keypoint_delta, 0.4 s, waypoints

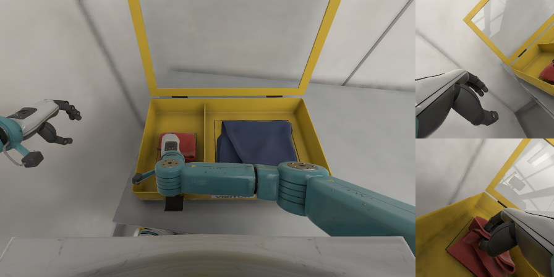R -130 569 301, -14 96 24, -2 -25 97, 8, tips 16 41 120, 20 60 123, 4 66 123. L -359 401 283, 1 96 27, -7 27 -96, 50, tips 15 -14 124, 21 -79 125, 4 -79 126. Base. Head 0 58. Camera 604, 0 85 53, 100 0 0

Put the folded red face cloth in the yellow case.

R499501498501496521501498505t502520492i500483494m500489497 L500500500500501496500499504t500500500i500500500m500500500
